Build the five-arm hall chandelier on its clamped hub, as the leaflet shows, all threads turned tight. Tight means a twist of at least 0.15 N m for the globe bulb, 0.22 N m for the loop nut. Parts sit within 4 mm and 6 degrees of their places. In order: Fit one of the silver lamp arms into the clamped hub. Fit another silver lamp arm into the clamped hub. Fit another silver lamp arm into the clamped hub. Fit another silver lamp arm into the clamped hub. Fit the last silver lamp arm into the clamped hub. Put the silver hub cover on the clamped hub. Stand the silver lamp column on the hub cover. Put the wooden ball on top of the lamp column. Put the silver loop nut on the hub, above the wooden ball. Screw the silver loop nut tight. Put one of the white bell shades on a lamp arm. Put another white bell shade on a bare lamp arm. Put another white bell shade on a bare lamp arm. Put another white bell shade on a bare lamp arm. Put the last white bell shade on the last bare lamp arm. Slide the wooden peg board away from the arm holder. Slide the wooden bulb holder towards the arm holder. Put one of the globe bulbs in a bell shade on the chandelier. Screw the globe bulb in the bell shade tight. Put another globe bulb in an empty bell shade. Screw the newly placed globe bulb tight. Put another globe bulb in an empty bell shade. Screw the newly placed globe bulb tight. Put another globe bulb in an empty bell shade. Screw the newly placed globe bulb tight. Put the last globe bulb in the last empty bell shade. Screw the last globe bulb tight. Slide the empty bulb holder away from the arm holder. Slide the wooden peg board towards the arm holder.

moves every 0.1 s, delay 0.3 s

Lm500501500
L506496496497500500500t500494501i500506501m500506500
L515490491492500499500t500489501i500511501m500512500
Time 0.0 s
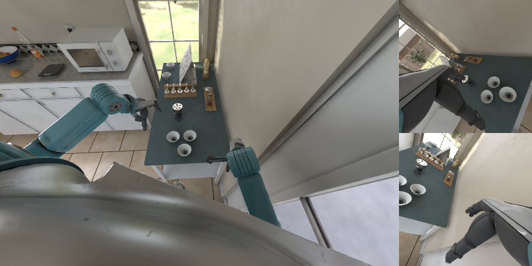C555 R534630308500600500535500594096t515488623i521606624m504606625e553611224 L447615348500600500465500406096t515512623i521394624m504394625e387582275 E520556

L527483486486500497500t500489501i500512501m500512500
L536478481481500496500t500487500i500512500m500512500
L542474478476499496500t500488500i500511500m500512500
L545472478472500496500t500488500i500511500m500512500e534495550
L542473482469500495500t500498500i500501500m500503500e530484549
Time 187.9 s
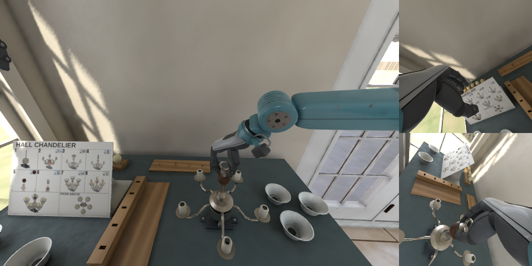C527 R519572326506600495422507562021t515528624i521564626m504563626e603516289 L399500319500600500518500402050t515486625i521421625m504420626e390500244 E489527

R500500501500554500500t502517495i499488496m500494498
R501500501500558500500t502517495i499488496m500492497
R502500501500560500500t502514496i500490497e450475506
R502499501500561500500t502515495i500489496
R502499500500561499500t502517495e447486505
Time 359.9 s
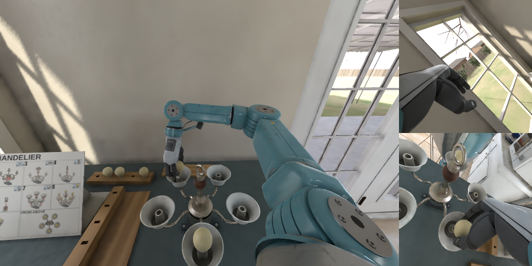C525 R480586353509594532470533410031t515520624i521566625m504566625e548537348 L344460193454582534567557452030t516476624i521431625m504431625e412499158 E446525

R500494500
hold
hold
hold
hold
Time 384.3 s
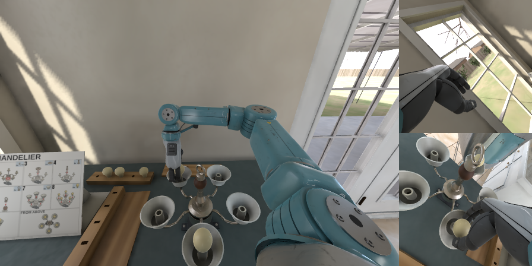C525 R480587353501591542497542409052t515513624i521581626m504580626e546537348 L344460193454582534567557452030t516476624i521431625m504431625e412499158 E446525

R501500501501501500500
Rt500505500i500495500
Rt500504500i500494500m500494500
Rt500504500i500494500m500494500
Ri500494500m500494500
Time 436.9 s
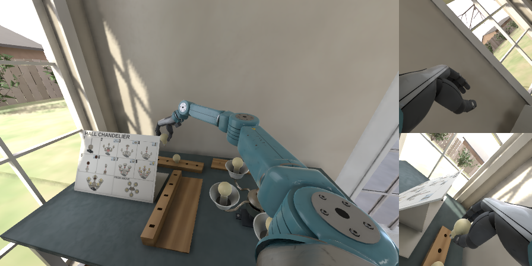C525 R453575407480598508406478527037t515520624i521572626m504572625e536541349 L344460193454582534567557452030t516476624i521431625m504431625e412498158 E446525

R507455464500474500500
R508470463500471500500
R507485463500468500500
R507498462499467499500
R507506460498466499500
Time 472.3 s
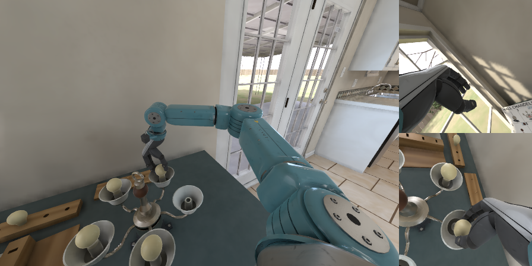C525 R462587353536590477424543548035t511520624i522569626m505571625e536536349 L344460193454582534567557452030t516476624i521431625m504431625e412498158 E446525

hold
R499499501t512522495
hold
Rt513523495m499493498
hold
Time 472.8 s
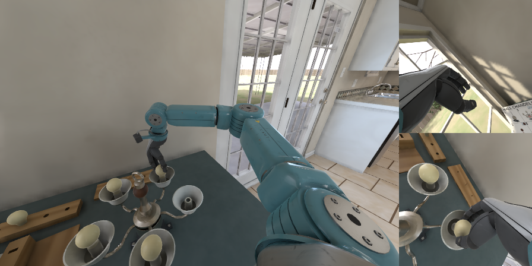C525 R462587353530590470436543564035t512520624i522569626m504570625e536536348 L344460193454582534567557452030t516476624i521431625m504431625e412498158 E446525

hold
Rt506512498i499493498m500496499
Rt499500500i500500501m501500500
R499499501501502500500t499499500i500501500m501501500
Rt499499500i500502500m501502500
Rt500499500i500502500m500503500
Rt500498500i500503500m500503500
Rt501493500i499510500m500508500
Rt503493500i499510499m500508500
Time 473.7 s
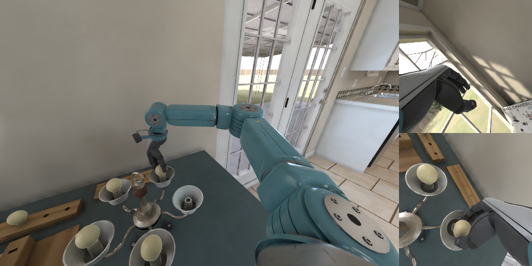C525 R461587354529591470437542565040t511517624i522571626m504572625e536535348 L344460193454582534567557452030t516476624i521431625m504431625e412498158 E446525

Rt503496500
Rt503500500
R500496500t501499500i500503500m500504500
R500486500t501494500i500507500m500507500
R500477500
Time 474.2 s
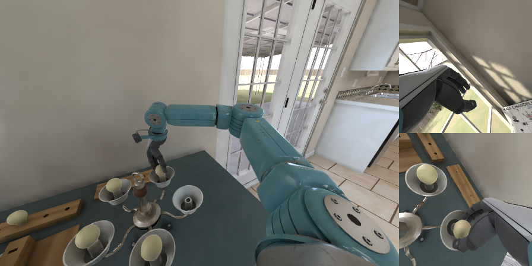C525 R461587354530591470437542565055t514511624i521582625m504581626e536535348 L344460193454582534567557452030t516476624i521431625m504431625e412498158 E446525

R500472500
R500475508
R501484523e496493499
R501494540e493496499
R502502553e487501500
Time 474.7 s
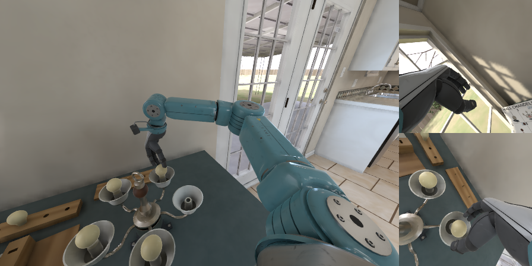C525 R461576355529591470437542565068t515505624i521588625m504588626e535532348 L344460193454582534567557452030t516476624i521431625m504431625e412498158 E446525

R502506558e481504500
R502508556e478503498
R502507548e475504497
R501505537
R500504524
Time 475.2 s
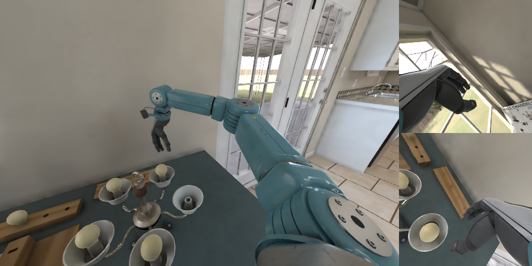C525 R462576378530590469437543565068t515505624i521589625m504588626e528532347 L344460193454582534567557452030t516476624i521431625m504431625e413498158 E446525

R500502511
hold
hold
hold
hold
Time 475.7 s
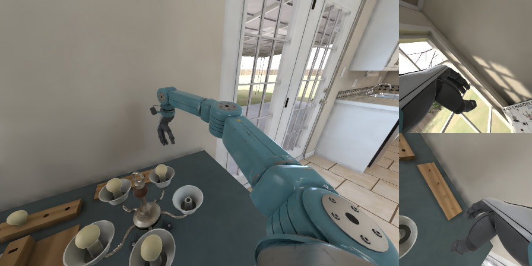C525 R463578391529591470437542565068t515505624i521589625m504588626e520534346 L344460193454582534567557452030t516476624i521431625m504431625e412498158 E446525

B501501506
B502502516
B502503529
B503504541
B505505551
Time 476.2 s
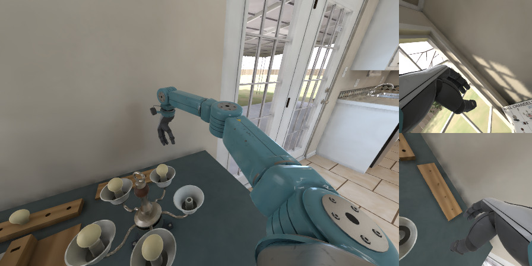C525 R463578391529591470437542565068t515505624i521589625m504588626e521533346 L344460193453582533567557452030t516476624i521431625m504431625e412498159 E446525

B506506559
B506507566
B506507572
B506508575
B506508576
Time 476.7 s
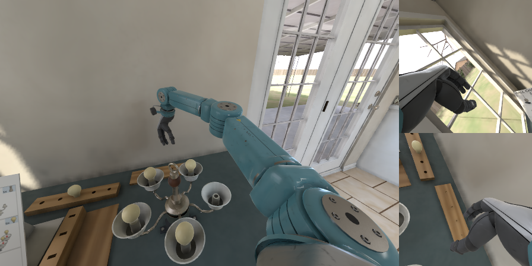C525 R463578391530591470437542565068t515505624i521589625m504588626e520533346 L344460193454582534567557452030t516476624i521431625m504431625e412498158 E446525

B506508574
B506507571
B506506566
B506506558
B505505549
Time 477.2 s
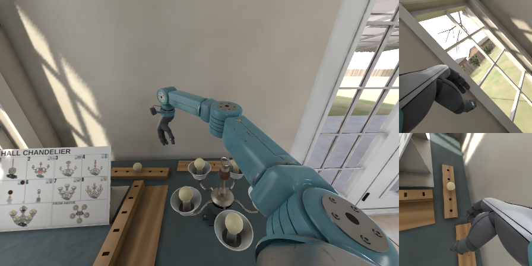C525 R463578391530591470437542565068t515505624i521589625m504588626e524533346 L344460193454582534567557452030t516476624i521431625m504431625e411498161 E446525

B503504539
B502503527
B501501515
hold
hold
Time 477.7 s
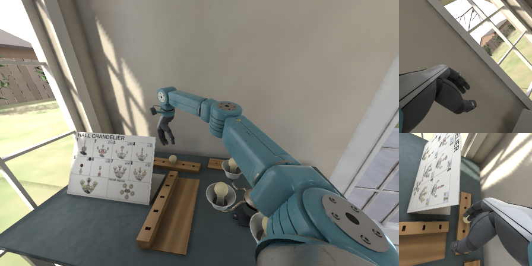C525 R463578391530591470437542565068t515505624i521589625m504588626e520533346 L344460193454582534567557452030t516476624i521431625m504431625e412498158 E446525

hold
hold
hold
hold
hold
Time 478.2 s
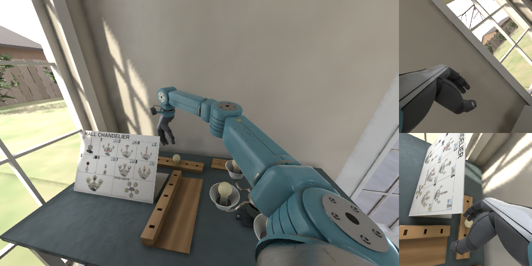C525 R463578391530591470437542565068t515505624i521589625m504588626e520533346 L344460193454582534567557452030t516476624i521431625m504431625e412498158 E446525

E494502
E473507
E448514
E434518
E441516
hold
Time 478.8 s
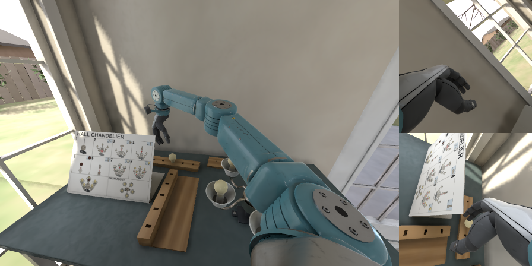C527 R441577385533591474429542556068t515505624i521589625m504588626e504533348 L350459173450582527572557462030t516476624i521431625m504431625e422497147 E438527

hold
hold
hold
hold
hold
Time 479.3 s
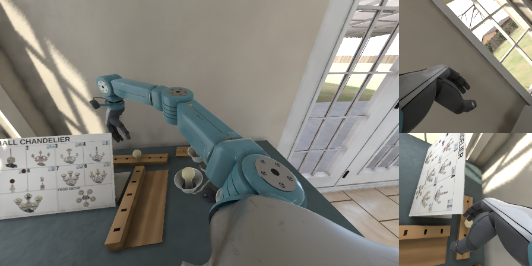C529 R416576374537591480420542544068t515505624i521589625m504588626e484532347 L361458149446582518578557474030t516476624i521431625m504431625e436496136 E428530

hold
R499508508502501504500
R497518517505502508500
R497527527507503511500
R496533532508503514500
R495538536510504517500
R494540537510504518500
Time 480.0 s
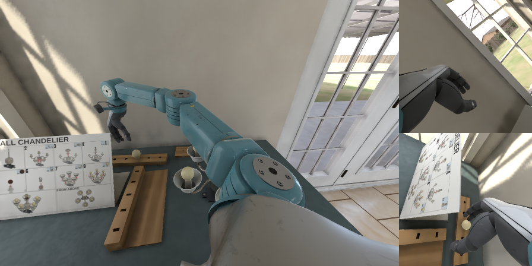C529 R414583380528595485418532548068t515505624i521589625m504588626e488535350 L361458149446582518578557474030t516476624i521431625m504431625e436496136 E428530

R495538532509503515500
R497535524507502511500
R498529513504501506500
R500522505e499507499
R500512500
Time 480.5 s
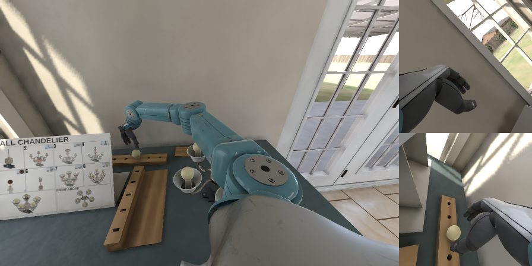C529 R411604398501600500417501555068t515505624i521589625m504588626e496547354 L361458149446582518578557474030t516476624i521431625m504431625e436496136 E428530

hold
hold
hold
hold
R500500500
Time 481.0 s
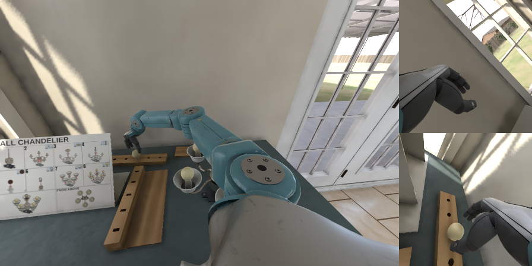C529 R411609399500600501417499556068t515505624i521589625m504588626e495549354 L361458149446582518578557474030t516476624i521431625m504431625e436496136 E428530

R500501500t500504500i500496500m500497500
R500506500t500506500i500494500m500495500
R499511500500501500500
R499514500t500505500i500494500m500495500
R500513500t500504500i500495500m500495500
R500512500t500504500i500495500m500495500
R500511500t500504500i500495500m500495500
R500507500t500504500i500495500m500494500
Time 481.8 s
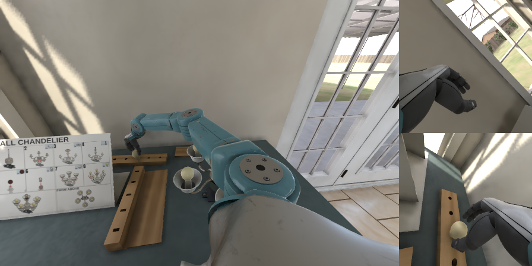C529 R411614399500600501417500556054t515512624i521581625m504582626e494551353 L361458149446582518578557474030t516476624i521431625m504431625e436496136 E428530

Rt500504500i500495500m500494500
Rt500504500i500495500m500494500
Rt500504500i500495500m500494500
Rt500504500i500496500m500494500
Rt500502500i500499500m500499499
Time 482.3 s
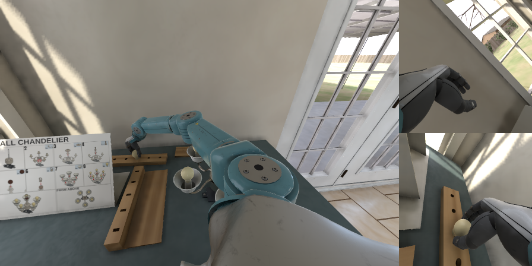C529 R411617399500600501417499556040t515517624i521573625m504573626e494553353 L361458149446582518578557474030t516476624i521431625m504431625e436496136 E428530

Rt500509498i500496499m500497498
Rt501516497i499492498m500496498
Rt501518496i499490497m500494498
Ri499489497m500492498
Rt501517497i500489498
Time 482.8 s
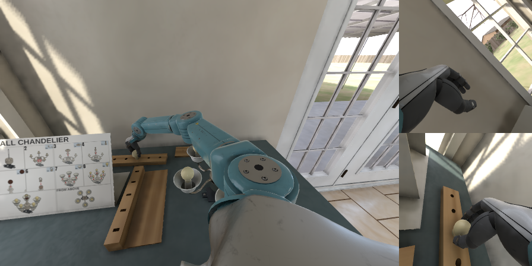C529 R411617399500600501417499556037t515519624i521571625m504572625e494553353 L361458149446582518578557474030t516476624i521431625m504431625e436496136 E428530

R500494500
R500485500
R500476499
R501471498499502499500
R505468490496507497500
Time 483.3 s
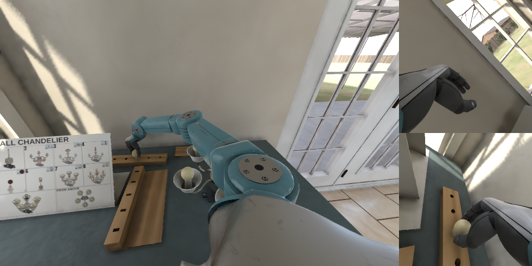C529 R411613399500600501417500556036t515519624i522570625m504571625e495551353 L361458149446582518578557474030t516476624i521431625m504431625e436496136 E428530

R511464480492516493500e508476502
R516460472488523490500e504473500
R519457468486526488500e499474498
R520456467486527487500
R520456466486527487500
